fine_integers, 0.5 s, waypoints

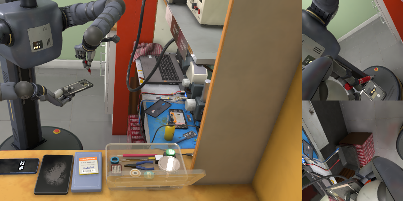R 391 -47 912, 8 99 15, 18 14 -97, 2, tips 15 36 124, 21 53 125, 4 53 126, -12 49 120, -27 49 109. L 417 21 1031, -9 0 -100, 88 -47 -8, 0, tips 14 -35 124, 24 -49 125, 5 -51 125, -10 -43 56, -22 -42 51. Camera 1371 -853 1711, -47 69 -55, 78 61 10
39085,-4726,91172,-14197,-674,-2067,159,1542,3636,12430,2094,5329,12529,445,5262,12570,-1180,4930,12000,-2740,4894,10881,41736,2071,103089,-26516,-15986,1158,0,1416,-3540,12434,2392,-4904,12506,531,-5078,12522,-1006,-4331,5602,-2158,-4156,5072

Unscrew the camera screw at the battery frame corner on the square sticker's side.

39069,-4711,91211,-14187,-687,-2077,0,2008,6542,11127,1917,3085,11366,459,4930,12429,-1117,4496,11801,-2733,4880,10876,41723,2078,103103,-26516,-15984,1156,0,1431,-3522,12439,2339,-4926,12507,539,-4765,12364,-1023,-4383,5555,-2092,-4154,5114
